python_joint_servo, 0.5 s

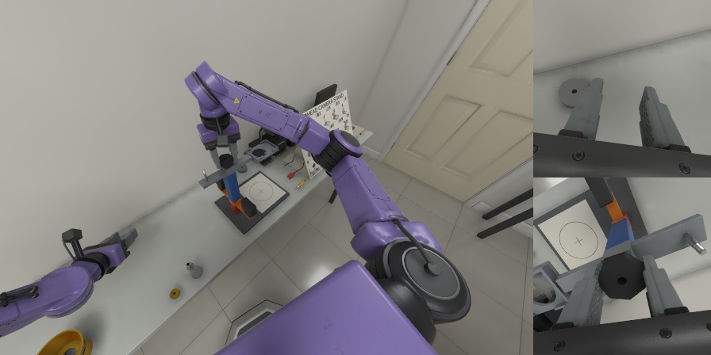R joints 87 28 117 89 21 154 173, 519 -117 296, 0 0 -100, -2 100 0, 44. L joints 138 47 9 128 -17 39 120, 534 245 119, 79 -22 -57, -26 -96 0, 41. Torso joints 738. Base. Camera 119 -38 661, 58 -31 -75, -48 -88 0
right.servo_j([1.524, 0.497, 2.034, 1.549, 0.375, 2.693, 3.012])
right.gripper.move(0.044)
left.servo_j([2.416, 0.817, 0.152, 2.242, -0.298, 0.677, 2.093])
left.gripper.move(0.041)
torso.move(0.738)
base.move(0.000, 0.000, 0.000)

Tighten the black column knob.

right.servo_j([1.529, 0.496, 2.033, 1.545, 0.376, 2.695, 3.009])
right.gripper.move(0.058)
left.servo_j([2.415, 0.816, 0.152, 2.242, -0.299, 0.678, 2.092])
